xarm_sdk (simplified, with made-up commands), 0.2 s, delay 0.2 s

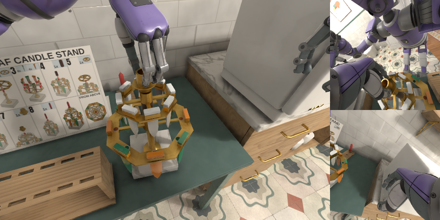R 459 -221 1074, 0 0 -100, 97 25 0, 41, tips 15 19 124, 23 75 125, 7 75 126, -10 40 66. L 436 90 1061, -1 0 -100, 66 75 0, 27, tips 15 -25 125, 24 -68 125, 6 -67 125, -10 -44 55. Base. Camera 192 12 1217, 70 10 -71, 14 -99 0
right.set_servo_cartesian([459.4, -220.9, 1074.1, 179.9, -0.1, 104.3])
right.set_gripper_position(364)
right.move_thumb(14.8, 18.5, 124.2)
right.move_index(23.4, 74.7, 125.4)
right.move_middle(6.6, 74.5, 125.6)
right.move_ring(-10.0, 40.2, 66.1)
left.set_servo_cartesian([435.9, 90.3, 1061.3, -179.8, -0.4, 139.0])
left.set_gripper_position(239)
left.move_thumb(14.6, -25.4, 124.6)
left.move_index(23.9, -67.6, 125.2)
left.move_middle(5.7, -67.2, 125.0)
left.move_ring(-9.9, -43.6, 55.4)
base.move(0.0, 0.0, 0.0)

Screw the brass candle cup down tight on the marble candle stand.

right.set_servo_cartesian([459.3, -221.0, 1074.2, 179.9, -0.1, 104.3])
right.move_thumb(14.8, 18.0, 124.2)
right.move_index(23.3, 74.9, 125.3)
right.move_middle(6.5, 74.3, 125.6)
right.move_ring(-10.0, 40.2, 66.2)
left.set_servo_cartesian([435.9, 90.9, 1060.8, -180.0, -0.5, 169.0])
left.set_gripper_position(359)
left.move_thumb(15.4, -18.7, 123.7)
left.move_index(23.9, -73.6, 125.2)
left.move_middle(5.7, -73.2, 125.0)
left.move_ring(-9.9, -42.6, 60.4)
base.move(0.0, -0.3, 0.0)
